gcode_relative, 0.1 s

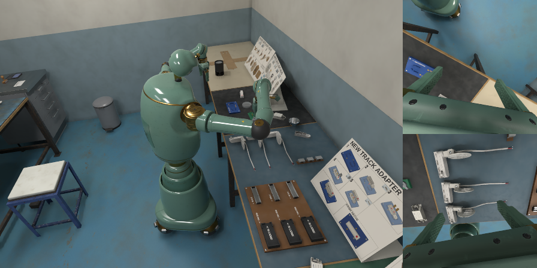R 461 -249 215, 1 0 -100, -16 -99 0, 110. L 422 439 214, 0 -1 -100, 0 100 -1, 110. Base. Camera -228 -1202 1055, 26 74 -62, 91 -40 -10

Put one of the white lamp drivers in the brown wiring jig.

M100 (base) 7.8 6.9 0.0
